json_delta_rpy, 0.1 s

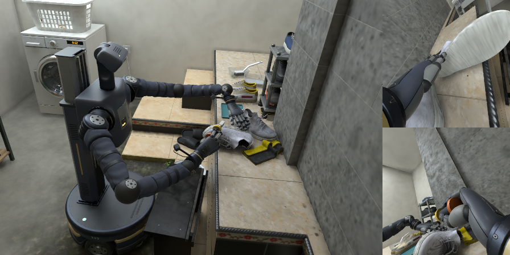R 573 -35 840, 20 98 6, 65 -18 74, 13, tips 17 32 124, 22 58 124, 2 61 125, -10 43 56, -22 42 50. L 678 244 716, 11 -16 -98, -54 82 -19, 29, tips 56 -104 74, 27 -143 97, 4 -153 102, -18 -145 97, -40 -123 85. Base. Camera 588 -1182 1564, -9 85 -53, 99 14 6

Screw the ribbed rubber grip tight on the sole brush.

{"right": {"position": {"x": 4.7, "y": -11.5, "z": 9.3}, "grip": 0.00, "thumb": {"thumb_x": -1.4, "thumb_y": 0.1, "thumb_z": -0.1}}, "left": {"grip": 0.15}}
